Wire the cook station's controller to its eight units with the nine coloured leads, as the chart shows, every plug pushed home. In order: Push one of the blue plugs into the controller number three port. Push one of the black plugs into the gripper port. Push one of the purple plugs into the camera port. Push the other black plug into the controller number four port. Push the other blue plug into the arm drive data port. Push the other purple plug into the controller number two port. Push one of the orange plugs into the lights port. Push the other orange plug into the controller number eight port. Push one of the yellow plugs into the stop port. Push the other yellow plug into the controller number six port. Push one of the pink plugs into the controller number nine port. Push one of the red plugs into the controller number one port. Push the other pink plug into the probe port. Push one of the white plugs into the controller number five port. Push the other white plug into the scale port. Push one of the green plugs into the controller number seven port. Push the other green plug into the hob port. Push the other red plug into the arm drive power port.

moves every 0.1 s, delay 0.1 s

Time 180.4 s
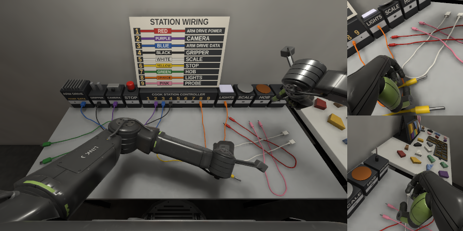C551 R603596347497594534600500508011t517528606i518566608m506543574r490540566l479539559e626546268 L557643305528596492471500404011t517471606i518435607m506457574r490460566l479461560e461590305 E500551

L505510498500502499500e502517488
L502509498500502500500e501515489
L500506499e500511492
L498503497
L497500494
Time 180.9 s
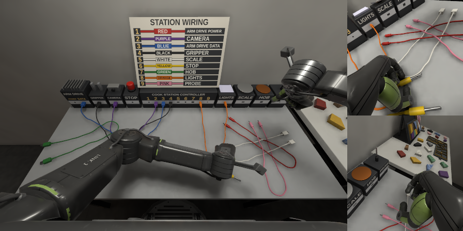C551 R603597347497594534600500508011t517528606i518566608m506543574r490540566l479539559e626546269 L560648305527596490468500405011t517471606i518435607m506457574r490460566l479461560e461597300 E500551

L497499491e501498501
L496500490e501497502
L497499491e502497502
L497498494
L498494497
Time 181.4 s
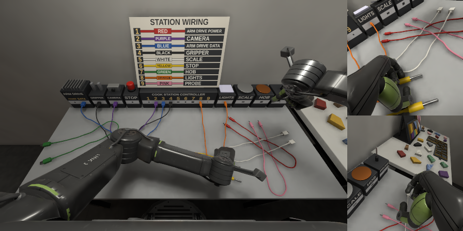C551 R603597347497594534600500508011t517528606i518566608m506543574r490540566l479539559e626546269 L558648301528596491468500405011t517471606i518434607m506457574r490460566l479461560e461597300 E500551

L499490500e501501499
L501486503e501504497
L500486504e501501499
L492489503e495498503
L485494502
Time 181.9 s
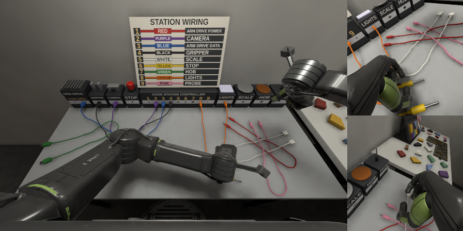C551 R603596347497594534600500508011t517528606i518566608m506543574r490540566l479539559e626546269 L558642302528596490468500405011t517471606i518434607m506457574r490460566l479461560e461597300 E500551

L488498500
hold
hold
L500499499
hold
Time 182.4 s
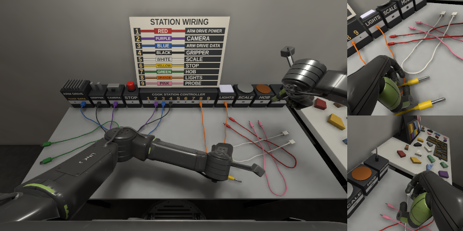C551 R603596347497594534600500508011t517528606i518566608m506543574r490540566l479539559e626546268 L555642302528596490468500405011t517471606i518434607m506457574r490460566l479461560e457597302 E500551

hold
L502501500500503500500e502502498
L506504501500506500500e502505495
L509507501500507500500e503508493
L510509501501508499500e504506495
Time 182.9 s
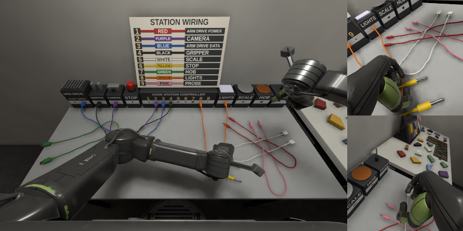C551 R603597347497594534600500508011t517528606i518566608m506543574r490540566l479539559e626546269 L557643303527596489462499407011t517471606i518434607m506457574r490460566l479461560e457598301 E500551

L506511500500506499500
L502511499
L499509499
L499505499501500500500
L499503499
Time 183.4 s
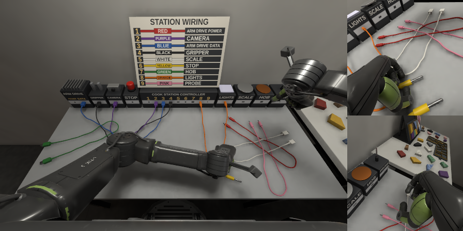C551 R603596347497594534600500508011t517528606i518566608m506543574r490540566l479539559e626546269 L559648303527595487456500410011t517471606i518435607m506457574r490460566l479461560e458600299 E500551

hold
Li499499502
hold
hold
hold
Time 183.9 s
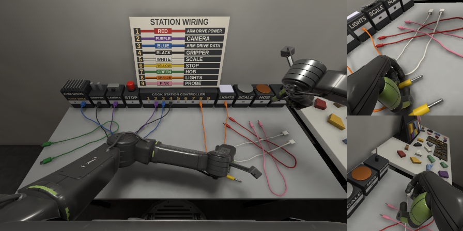C551 R603596347497594534600500508011t517528606i518566608m506543574r490540566l479539559e626546269 L560649303527596488456501410011t517471606i518435607m506457574r490460566l479461560e458600299 E500551

L498501498t500495500i500503502
L498499498i500504501
hold
Li500505500
Lt500499500i500505500
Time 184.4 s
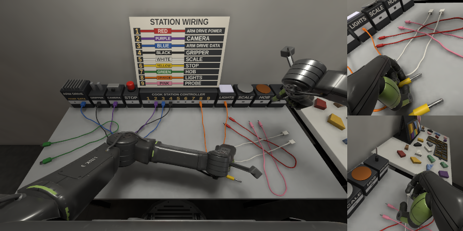C551 R603596347497594534600500508011t517528606i518566608m506543574r490540566l479539559e626546268 L559648303527596488456501410005t517467606i518438608m506457574r490460566l479461560e458600299 E500551

Lt500498500i500505500
Lt500503500i500505500
Lt501498498i501503498
L498498499t501491496i502509495m500500497r500499498l500500498
L498494499t502484492i503513491r500500497l501500497
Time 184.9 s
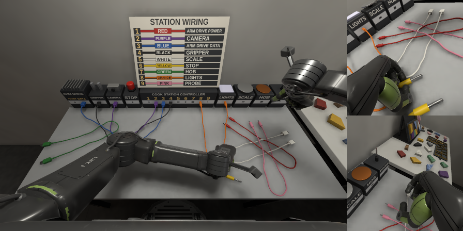C551 R603596347497594534600500508011t517528606i518566608m506543574r490540566l479539559e626546268 L559648303526596487456500410002t518467606i519443607m506457574r490460566l479461559e458600299 E500551

L499482499t502484492i503515491m500500497r500500497
L497471500500499500500t502484491m500500497r500500497l501499497
L487464505500494500500t501488494i502512494m500500497r500500497
L475463510500488500500t501493497i502507496m500500497r500500497l500500498e489493507
L465470514500482500500i501508495m500500497r500500497l500500498e484490509
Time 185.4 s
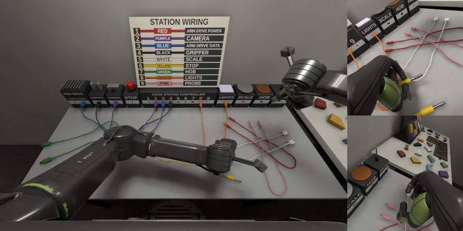C551 R603596347497594534600500508011t517528606i518566608m506543574r490540566l479539559e626546269 L555636305527596489462500408000t518465606i520443608m507456569r490460561l479460555e457596302 E500551

L459478517500479501500t501491495i500509494m500500497l500500498e482478517
L456482519500477501500t501489494i501511493m500500497r500499497l500499498e481468521
L455483520500476501500t502487493i503512492m500500497l500499498e481463520
L455485520499476501500t502486492i503514491m500499498e482461518
L454487519499476501500t502484491i503515490m500499498r500499499l500499499e482462515
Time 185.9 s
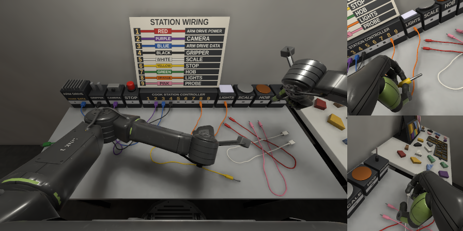C551 R603597347497594534600500508011t517528606i518566608m506543574r490540566l479539559e626546268 L534625315529596501501500400000t518465606i518443608m507456564r490459557l478459552e447584310 E500551

L453491520500476501500m500499499e482464511
L453495520500476502500i503515490r499498499e481468508
L453498520499476502500e480473505
L453499521499475501500e481483501
L454498521499475501500e479480501
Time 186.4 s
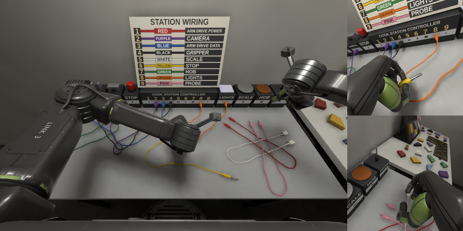C551 R603596347497594534600500508011t517528606i518566608m506543574r490540566l479539559e626546268 L509622327525596512544500410000t518464606i519443608m507455563r490457556l478458551e436566316 E500551

L454499520499476501500t502486492i503514491e483473501
L454499520500476501500t502489494i503512493e486471500
L454500520500476501500t502487493i503513492e483481498
Re500499500 L454504521499476501500t502485491i503514490
L455509520499476500500t501489494i502511493m500500499
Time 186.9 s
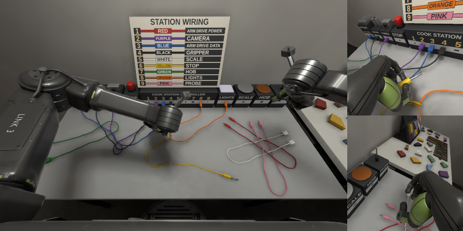C551 R603596347497594534600500508011t517528606i518566608m506543574r490540566l479539559e626545268 L484622339516597521579500439000t518464606i518443608m507455563r490457556l478458551e425554315 E500551

L456511520500477500500t500494497i501507496l500500499
L456516519499477501500
L457516519499477501500
L458516519499478500500
L458516521500480500500
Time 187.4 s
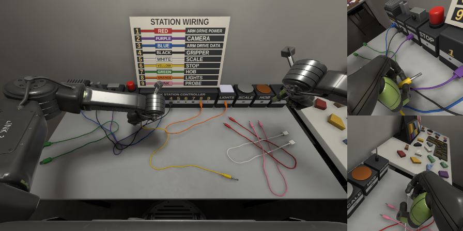C551 R603596347497594534600500508011t517528606i518566608m506543574r490540566l479539559e626546268 L461630351505597524598500479001t518465606i518443608m507455562r490457556l478458550e415558312 E500551

L459516522500483500500t501491496i502508495m500500501l501500501
L468513520500490500500t501490495i502510494
L478509515500496500500t501488494i502511493
L489504508t501486493i503513492
L496500502t501486492i503514491
